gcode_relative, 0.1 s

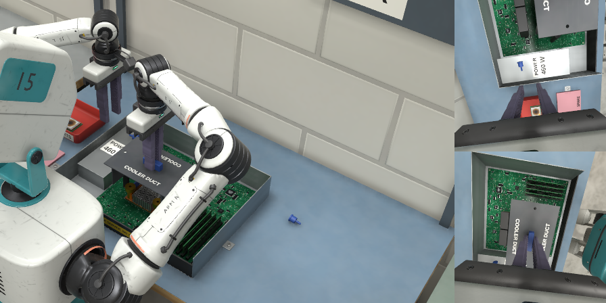R 421 -27 128, 0 0 -100, -100 -3 0, 13. L 512 191 106, 0 -1 -100, -100 -3 0, 34. Base. Camera -529 -819 1265, 64 40 -66, 58 -81 7

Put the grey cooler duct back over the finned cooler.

T1 G91 G1 X-0.3 Y-0.3 Z-1.3 A0.0 B0.0 C0.0 S0.0
